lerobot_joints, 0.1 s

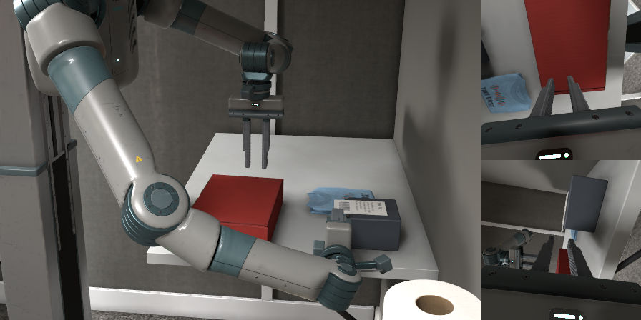R joints 34 30 -46 53 142 -78 -21, 614 -136 77, 1 100 0, 0 0 -100, 31. L joints 62 28 -83 128 66 -100 6, 416 78 127, 0 0 -100, -100 1 0, 30. Torso joints 789. Base. Camera 576 -1344 634, -13 93 -33, 99 14 0
{"right_j1.pos": 34.0, "right_j2.pos": 30.2, "right_j3.pos": -45.8, "right_j4.pos": 53.4, "right_j5.pos": 142.4, "right_j6.pos": -78.0, "right_j7.pos": -21.2, "right_grip.pos": 24, "left_j1.pos": 61.9, "left_j2.pos": 28.5, "left_j3.pos": -82.7, "left_j4.pos": 128.2, "left_j5.pos": 66.3, "left_j6.pos": -99.6, "left_j7.pos": 5.7, "left_grip.pos": 23, "t1.pos": 788.5, "forward.pos": 0.0, "left.pos": 0.0, "turn_left.pos": 0.0}

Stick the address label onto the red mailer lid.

{"right_j1.pos": 34.3, "right_j2.pos": 29.5, "right_j3.pos": -46.0, "right_j4.pos": 52.9, "right_j5.pos": 142.0, "right_j6.pos": -78.2, "right_j7.pos": -21.2, "right_grip.pos": 24, "left_j1.pos": 61.9, "left_j2.pos": 28.5, "left_j3.pos": -82.7, "left_j4.pos": 128.2, "left_j5.pos": 66.2, "left_j6.pos": -99.5, "left_j7.pos": 5.7, "left_grip.pos": 23, "t1.pos": 788.5, "forward.pos": 0.1, "left.pos": 0.0, "turn_left.pos": 0.0}
